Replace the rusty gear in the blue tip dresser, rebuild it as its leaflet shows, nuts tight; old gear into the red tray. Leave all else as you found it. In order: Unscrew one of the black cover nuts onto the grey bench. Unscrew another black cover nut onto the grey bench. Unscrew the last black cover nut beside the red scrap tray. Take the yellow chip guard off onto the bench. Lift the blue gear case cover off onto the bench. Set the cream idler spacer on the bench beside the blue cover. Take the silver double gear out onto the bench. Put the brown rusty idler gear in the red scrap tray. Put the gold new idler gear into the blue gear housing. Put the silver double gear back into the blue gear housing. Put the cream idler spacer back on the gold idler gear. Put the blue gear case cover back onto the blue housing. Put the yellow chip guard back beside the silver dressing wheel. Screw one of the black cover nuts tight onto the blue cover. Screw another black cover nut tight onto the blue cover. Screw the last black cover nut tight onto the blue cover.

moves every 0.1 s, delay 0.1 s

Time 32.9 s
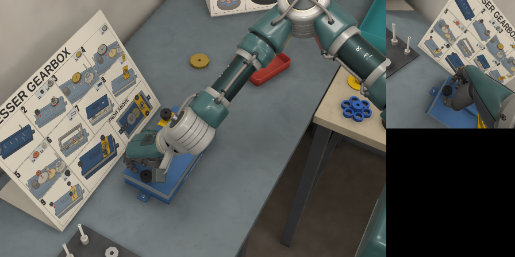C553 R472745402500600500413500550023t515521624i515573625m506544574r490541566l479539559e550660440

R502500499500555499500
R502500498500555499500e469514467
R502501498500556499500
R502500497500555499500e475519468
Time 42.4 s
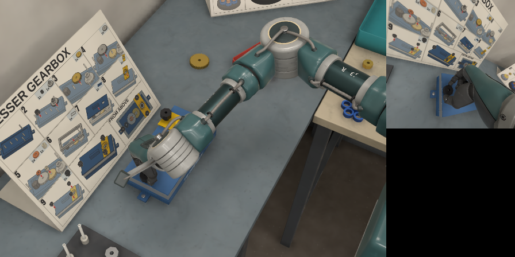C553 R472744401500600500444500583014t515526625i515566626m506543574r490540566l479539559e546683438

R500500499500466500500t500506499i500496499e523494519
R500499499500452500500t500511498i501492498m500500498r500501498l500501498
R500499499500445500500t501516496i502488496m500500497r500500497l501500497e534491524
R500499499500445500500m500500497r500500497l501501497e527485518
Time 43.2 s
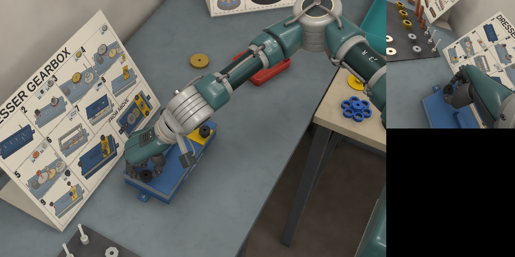C553 R472745401501600500402501480011t515528624i515564625m506544570r490540562l479540555e563675450

R500499499500467500500
R500499499500467500500m500500497r500501497l500501498e497527497
R501499498499464500500e493539493
R501499498499458500500m500500497e485544485
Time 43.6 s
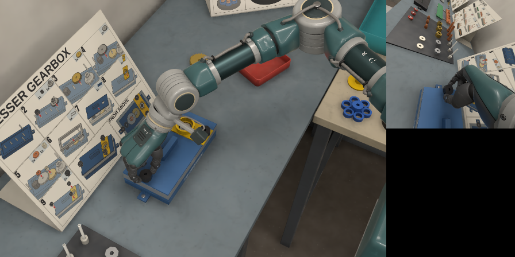C553 R472744401501600501422501437011t515528625i515565625m506544566r490540558l479540553e563680450

R501499498500457501500m500501498r500501499l500501499
R501498498500471501500
R501496498
Rr499501499
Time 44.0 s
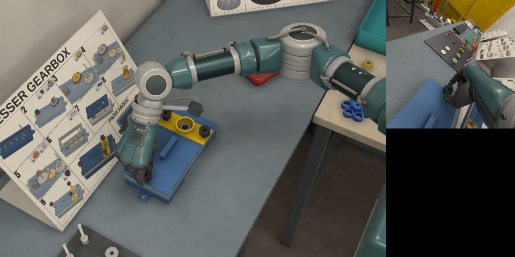C553 R472744401500600500466500406012t515528625i515565626m506545563r490542557l478542551e556692444

R501498500
hold
hold
hold
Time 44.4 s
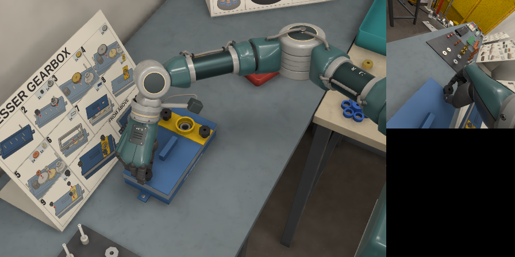C553 R472743401500600500467500406012t514528625i515565626m506545563r490542556l478542551e556691444

R500488499
R499478497500501500500
R492476491500507500500t503514496
R483482484500514500500
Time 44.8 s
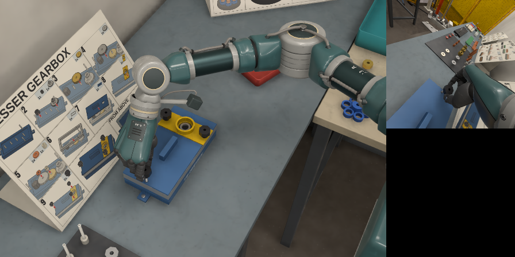C553 R472739401500600500466500406012t514528625i515565626m506545563r490542556l478542551e556689444

R475490477500520500500
R471499475500523500500
R473511476500522500500
R477524480500519500500
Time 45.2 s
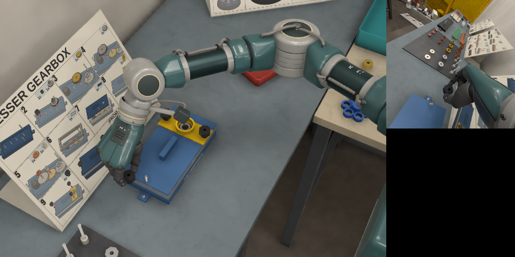C553 R462735393500600500443500418012t516528625i515565626m506545563r490542556l478542551e551687441

R487537488500512500500
R496542495e497518493
R500539499
R500529499
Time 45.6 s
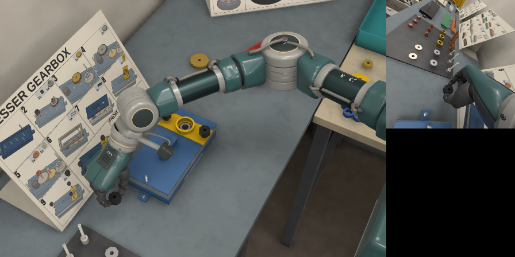C553 R456748388501600499429500430012t516528625i515565626m506545563r490542556l478542551e547692436

R501519499
R501510498
R501504499
hold
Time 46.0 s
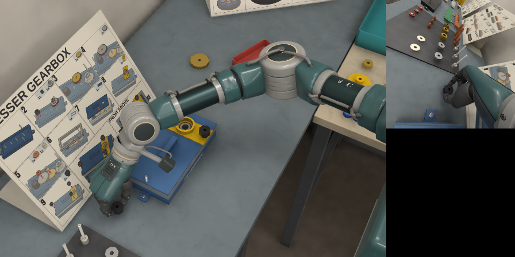C553 R456757388500600499429500430012t516528625i515565626m506545563r490542556l478542551e547696435

hold
R500501499t501507498i501493498
R500500499t499500500i500500501
Rt500499500i500501500
R501499499t500499500i500502500
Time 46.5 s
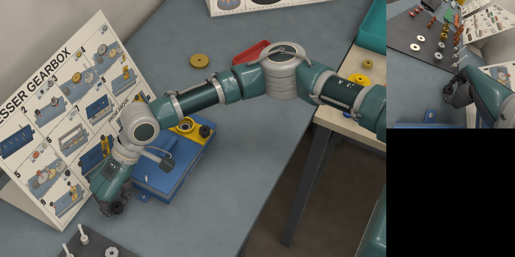C553 R456757388500600499429500430014t515527625i515566626m506545563r490542556l478542551e547697435

R501496499t500498500i500502499
R501490499t500497500i500503500
R501476498t500493500i500507500m500499504r500500503l501498502
R502463499501503500500t500495500m500500506r500499504l501498503
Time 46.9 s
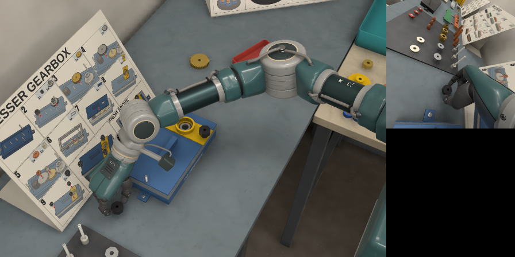C553 R456755388500600499429500430018t515524625i515569626m506545563r490542556l478542551e547696435

R508460505501514500500m500500506r501497504l501498506e511472516
R515466512500526500500m500500506r500499505
R520479516500534500500m500499505l500499503e524480522
R521491517500538500500r500500504l500500502e522491517
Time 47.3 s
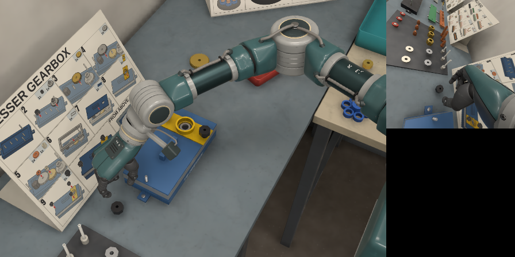C553 R460739392500600500413500450024t515520625i515574626m506544571r490540562l479539557e552685442

R521496518500541500500m500500502r500500502l500500502e519496513
R523496519500545500500r500500502
R525497521500549500500
R527496523500552500500r500500501
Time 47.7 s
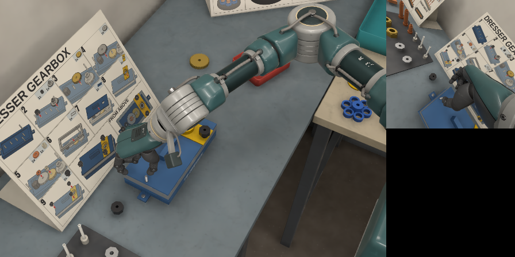C553 R470738400500600500401500510024t515520625i515574626m506544574r490540565l479539559e560682448

R529496525500555499500e498501499
R530496525500556499500e492501495
R531497525500556499500e489502493
R531497525500557498500e488497493
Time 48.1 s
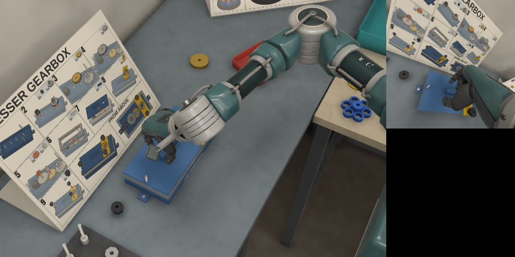C553 R482736411499600499438500579024t515520625i515574626m506544574r490540566l479539559e561683448

R531497524500557498500e488482494
R530496524500556498500e489468495
R530496524500555498500
R529496523500553498500
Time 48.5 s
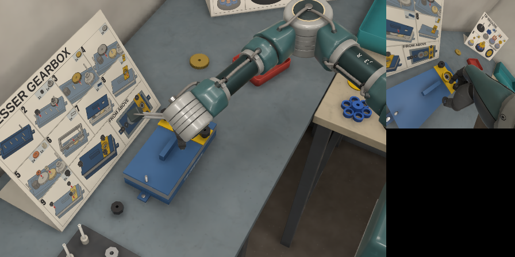C553 R495734423498600500516501599024t515520625i515574626m506544574r490540566l479539559e557677446

R527501521499548498500
R520510516500538498500e496452493
R514522510500526498500e491460490
R506521505500514500500e494486494
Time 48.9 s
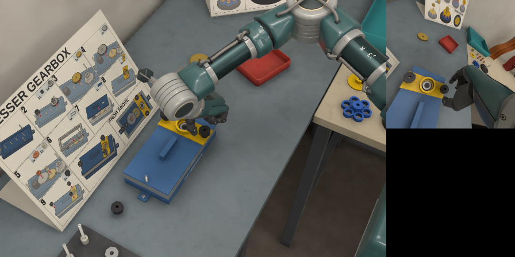C553 R505737432500600501571500570024t515520625i515574626m506544574r490540566l479539559e557667446

R503521500499505500500
R501512499
hold
hold
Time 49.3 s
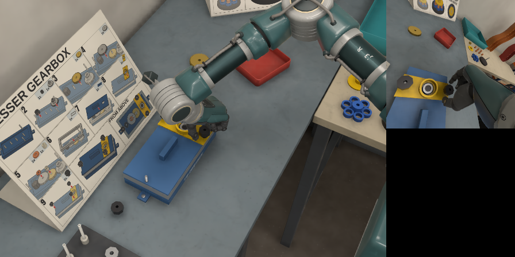C553 R506744433499600500577500564024t515520625i515574626m506544574r490540566l479539559e555664444

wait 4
Rt500506500i500494500
hold
Ri500494500
Rt500505500i500494500
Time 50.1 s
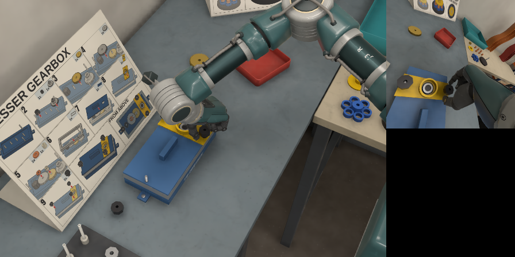C553 R506744432500600500577500564018t515524625i516570626m506544574r490540566l479539559e555664444

Rt500504500i500494500
Rt500505500
Rt500507498i501491497
Rt502524492i504475491m500500498r500500498l500500498
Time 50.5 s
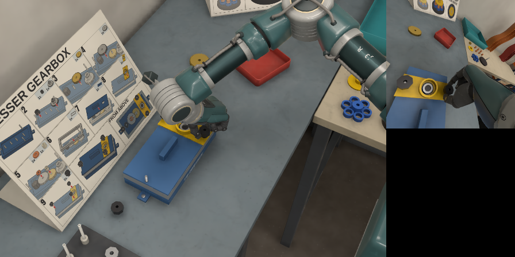C553 R506744432500600500577500564012t515528625i515566626m506544574r490540566l479539559e555664444

Rt504538483i507462481m500500497r500500497l501500497
Rt505542479i508458477m500500497
Ri507458476m500500497r500500497l501501497
Rt506542478m500500497r500500497
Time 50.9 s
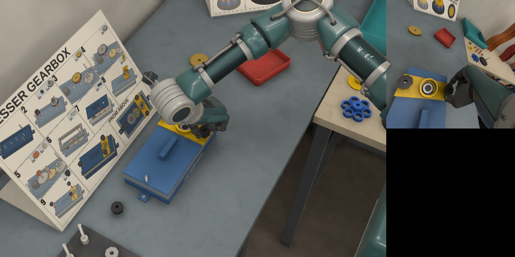C553 R506744432500600500577500564009t515530624i515565625m506544571r490540563l479539556e555665444

Rt506541479m500500497l500500498
Rm500500497r500500497l500500498
hold
R501499499500498500500m500500497r500501497l500501498
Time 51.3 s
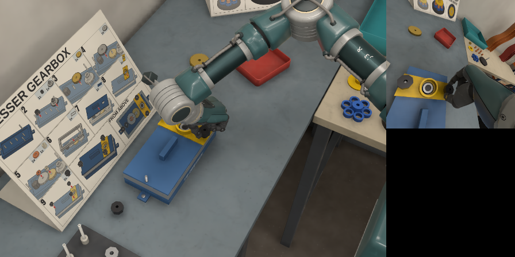C553 R506744432500600500577500564009t515530624i516565626m506544567r490540559l479540554e555664444

R501499499500493500500
R501499499500486500500m500500497l500501498
R501499499500478500500m500501498r500501499
R501499499501466500500e510491505
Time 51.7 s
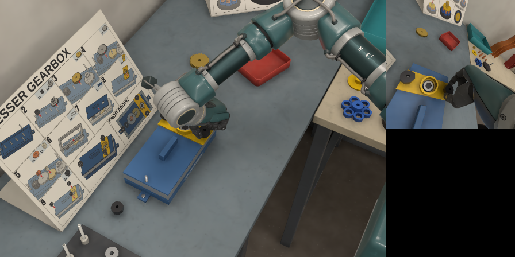C553 R506744432500600500566500575009t516530624i516565625m507544564r490541557l478541551e556664445

R501499499501452500500
R501499500500444500500m500500499r499501499l500501500e528486513
R500499500500442501500
R500499500500441501500e549503522
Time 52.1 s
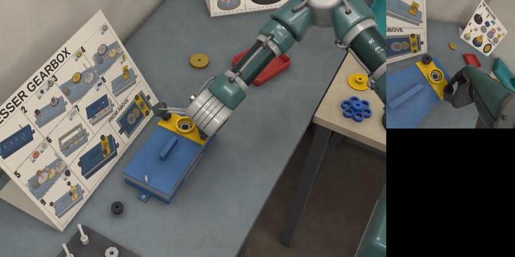C553 R506744432500600500501500600010t516530624i516565625m507545563r490542556l478542551e564659449

R500499500500441500500e558515524
R500499500501441500500
R500499500501441501500
R500499500500446501500
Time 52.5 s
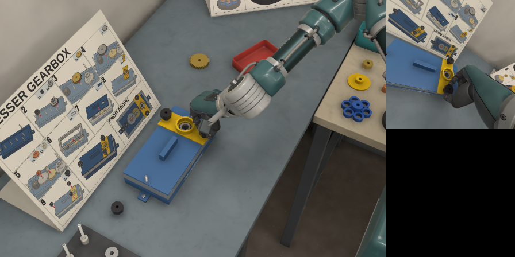C553 R506744432501600500424501565009t517530624i516565625m507545562r490543556l478542551e586662457

R500499500500455501500e531496502
R500500500500462500500
R500500499499466500500
R500500499499471500500
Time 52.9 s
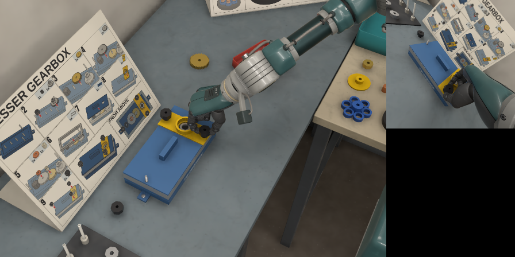C553 R506744432501600501400501506009t517530624i515565625m507545562r490543556l478542551e599660459

R500499499499475500500
R500499499500476500500e502508502
R500499499500476501500
R500499499500474501500
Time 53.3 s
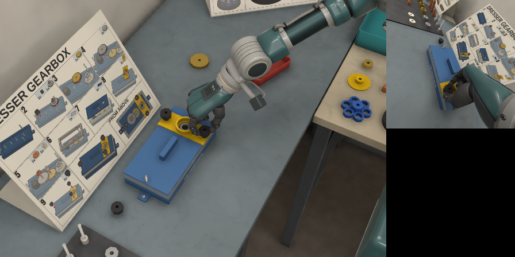C553 R506744432501600500405501469009t517530624i515565625m507545562r490543556l478542551e600658458

R500499498500470500500
R500499498500466500500t503540479
R500499498500463500500
R501499498500456500500
